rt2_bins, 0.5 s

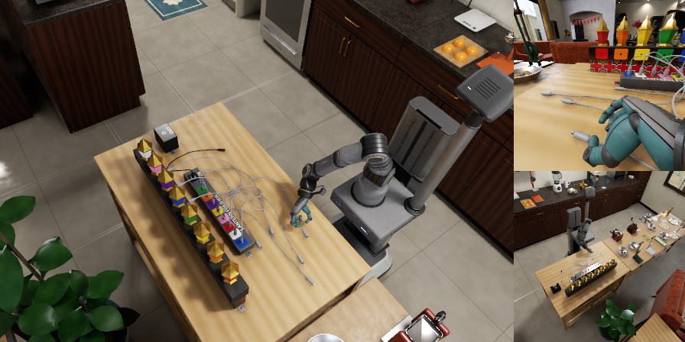R 394 -32 34, 6 69 -73, 98 -16 -7, 14, tips 14 21 90, 15 58 92, 5 37 63. Base. Camera 1067 463 1444, -38 -46 -80, -82 58 5

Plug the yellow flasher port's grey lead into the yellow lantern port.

0 129 138 117 128 128 128 213 128 128 128 128 127 128 128 128 128 128 128 128
